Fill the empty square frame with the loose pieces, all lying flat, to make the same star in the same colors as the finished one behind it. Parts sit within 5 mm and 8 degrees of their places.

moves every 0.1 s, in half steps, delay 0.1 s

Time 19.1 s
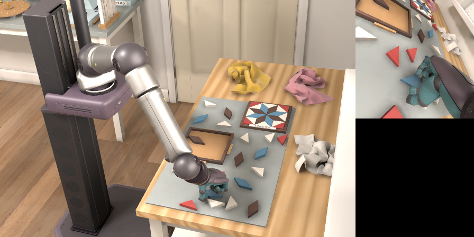C535 R507779537500600500570500571015t517525607i517567608m506544574r490540566l478539560e453666565

Rt500500499i500498499m500500498r500500498l501501498
Rm500500497r500500497
Rt500503499i500497499m500500497l501500497
Rm500500497r500500497l500500498
Rm500500497r500500497l500500498
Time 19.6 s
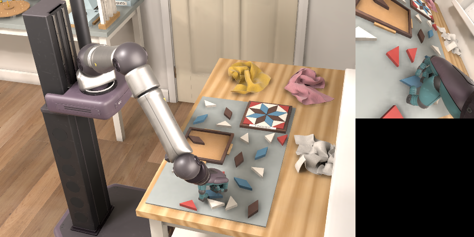C535 R507779537500600500570500571015t517525606i517567608m506544570r490540563l479539556e453666565

Rm500500497r500500497l500500498
Rm500500497r500501498l500501498
hold
R500496503
R500490503r500501499
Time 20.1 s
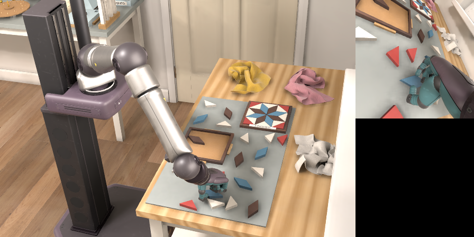C535 R507779537500600500570500571015t517526606i517567608m506544567r490541560l478541554e453666565

R498480501
R498472501
R498468511500506500500
R500470532500514500500
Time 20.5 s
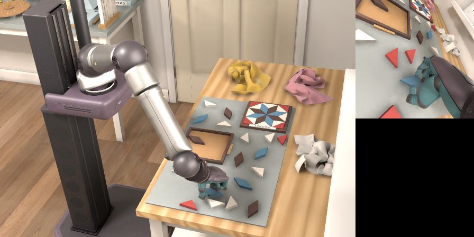C535 R507776537500600500570500571015t517526606i517567608m506544566r490541559l478541554e452663566

R499472557500526500500
R498474584500536500500e479426539
R497478600500542500500e474422543
R498480609500546500500e472426544
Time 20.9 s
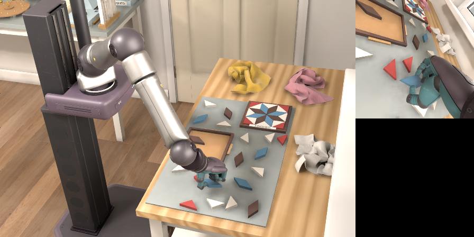C535 R507772547500600500580500559015t517526606i517567608m506544566r490541559l478541554e449652572

R500486610500546500500e473436541
R498488612500548500500e468446535
R497492607500546500500e463458521
R497494600500542500500e455474502
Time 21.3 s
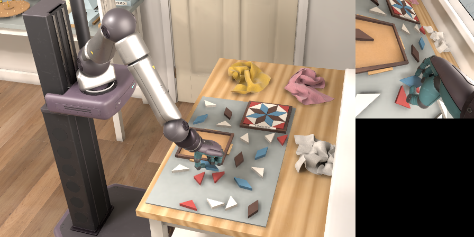C535 R507769566501600500594499535015t517526606i517567608m506544566r490541559l478541554e444642578

R499498592500538500500e446494479
R496498574500530500500e458500478
R494500561501522502500e495494506
R495502548501518502500e537480542
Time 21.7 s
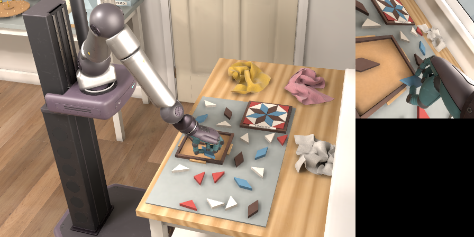C535 R507769580501600500599499514015t517526606i517567608m506544566r490541559l478541554e437640576

R498502543501518502500
R499500540500518500500
R499500547500522500500
R500502566500530500500
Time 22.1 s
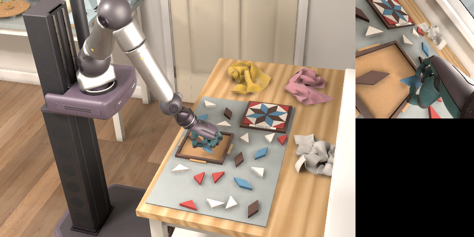C535 R507769588500600501600500504015t517526606i517567608m506544566r490541559l478541554e447636588

R499506586498538501500
R499510599497542500500
R498514597497544500500
R499516582497538500500
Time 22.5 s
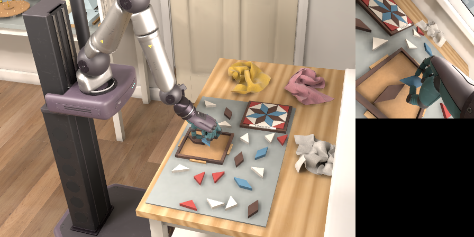C535 R507771603500600501599500483015t517526606i517567608m506544566r490541559l478541554e462633612

R498516560500530500500
R497512534
R498506514500508500500
hold
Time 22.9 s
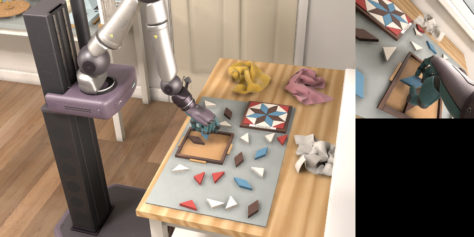C535 R507774612500600500595500467015t517526606i517567608m506544566r490541559l478541554e468635624

hold
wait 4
R496498498
hold
hold
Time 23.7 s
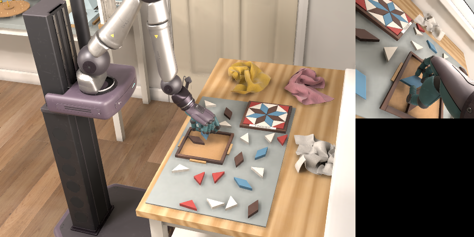C535 R506774612500600500594500467015t517526606i517567608m506544566r490541559l478541554e468635624

hold
R498506497502500499500i501496498
R498512497505498497500
R495514496
hold
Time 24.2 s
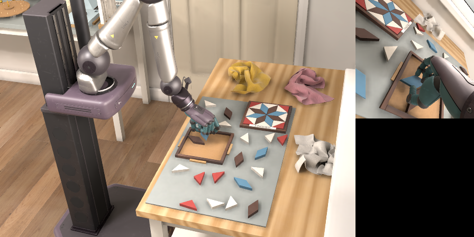C535 R506775612501600502595500467015t517526606i517567607m506544566r490541559l478541554e469637621

R492504499
R490502497
R492506496
R495512496
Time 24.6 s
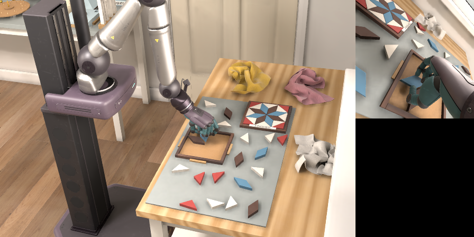C535 R505776612501600502595500468015t517526606i518567607m506544566r490541559l478541554e469637620

R497512500
R497510500i500497499
Rt500501500i500499500
R499502498t500499500i500501500
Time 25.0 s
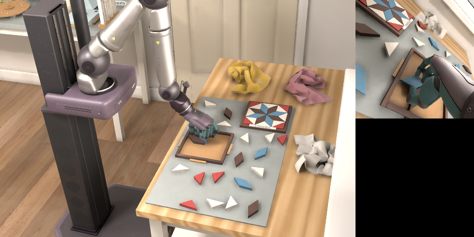C535 R505778612501600502595500468015t517526606i517567608m506544566r490541559l478541554e471639619

Rt500496500i500503500
Rt500495500i500504500
Ri500504500m500500501r500500501l500500501
Rt499499500m500500504r500499503l500499502
